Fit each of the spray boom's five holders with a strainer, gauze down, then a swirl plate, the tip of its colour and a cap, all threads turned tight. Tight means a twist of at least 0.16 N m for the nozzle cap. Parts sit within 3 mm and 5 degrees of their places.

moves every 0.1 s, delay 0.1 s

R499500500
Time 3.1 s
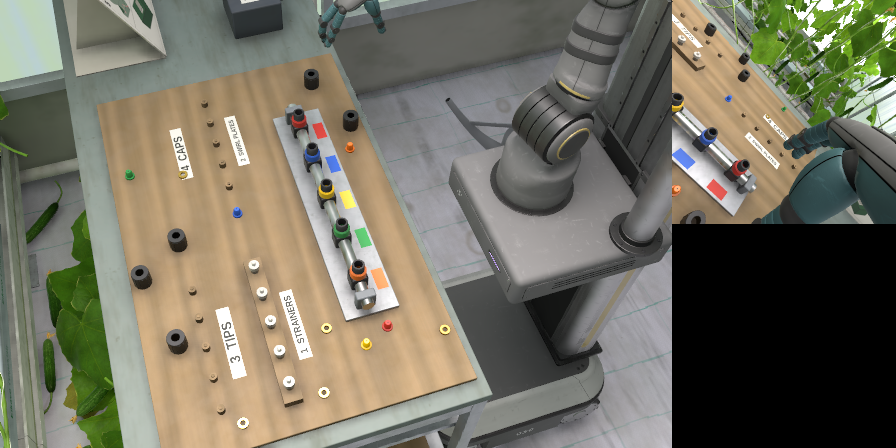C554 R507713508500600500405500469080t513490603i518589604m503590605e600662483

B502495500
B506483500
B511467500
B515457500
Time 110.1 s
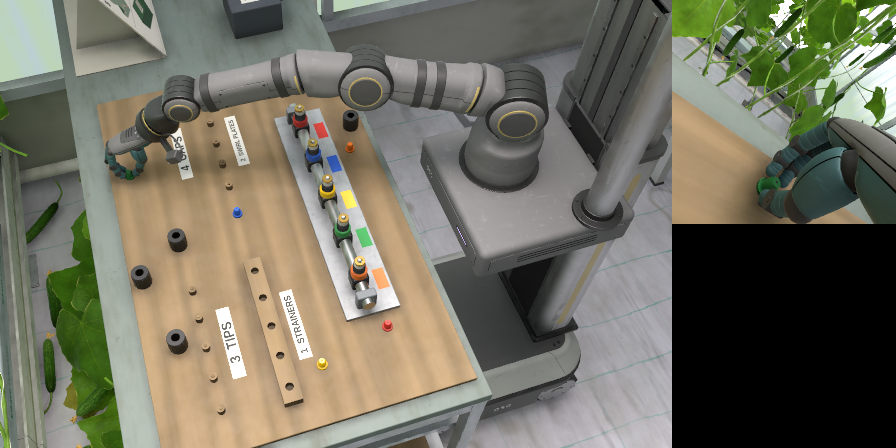C554 R402770478488599499401488495009t513527604i520548606m505548605e511716485

Rt500499500i500499500m500495500
Rt500502499i499498499m500499499
R500499500t501507498i499497498m500498498
R500496500t501511497i499496498
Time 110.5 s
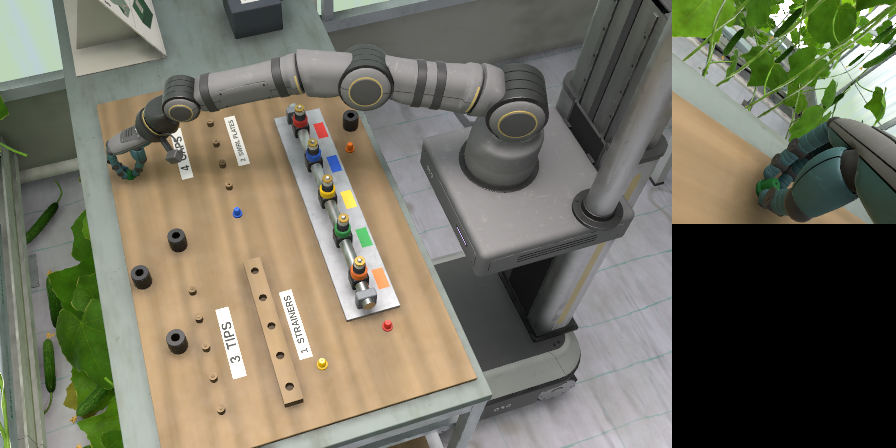C554 R402770478488599499401488495006t513527604i520546605m505546605e511716485

R501491500m500498499
R508485497m500497499
R518480493i499495499
R533476487500501500500m500496498
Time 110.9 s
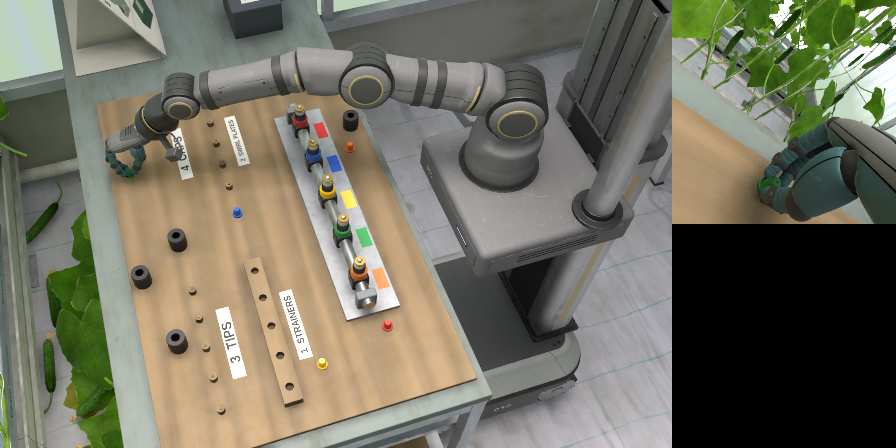C554 R403767478488599499401488495005t513529604i521546605m505546605e513710486

R546474481500502500500
R555473478500503500500i498494498
R561475477500503499500
R562477477500503499500i498495498
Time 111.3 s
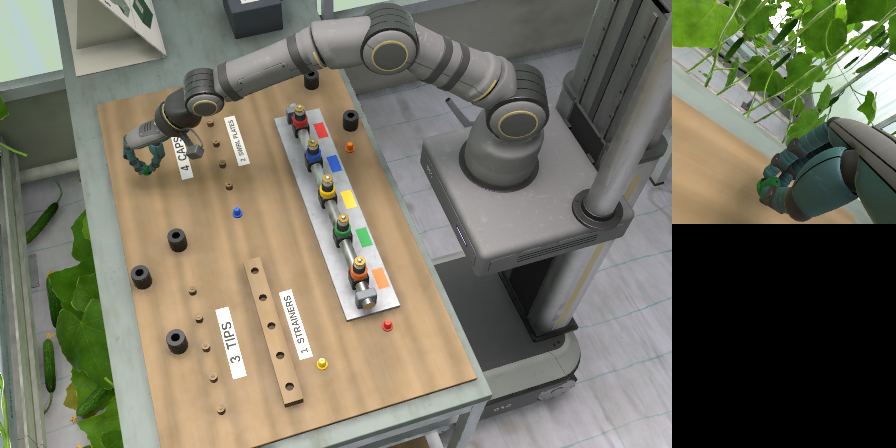C554 R418758472487599500401487497005t513529604i520546606m506546605e525686482

R563479476500503499500
R563480475500504499500
R563481474500504499500
R563483474500504499500
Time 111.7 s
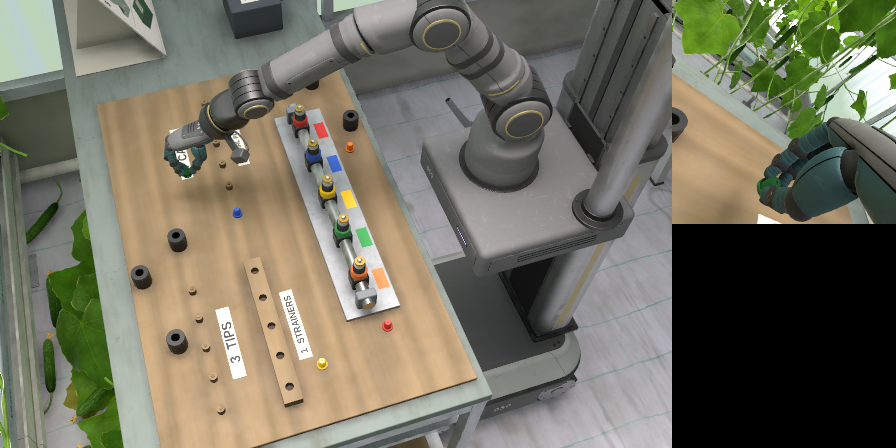C554 R439751464486599500401486501005t513529604i520546606m506546605e543672474

R563484475500504499500
R563486475500504499500
R563487474500504498500
R563489474500504499500
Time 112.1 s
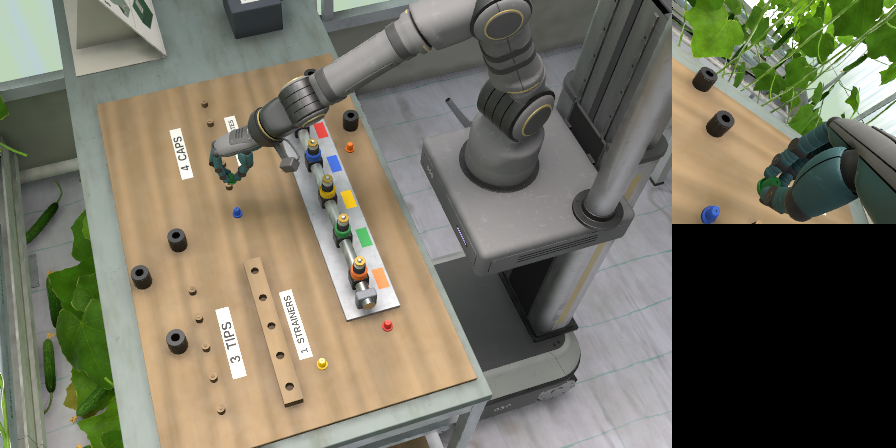C554 R460746456487599500401487506005t513529604i520546606m506546605e561665474

R564490474500504499500
R564492475
R563494474501503499500e530498530
R560497476501503500500
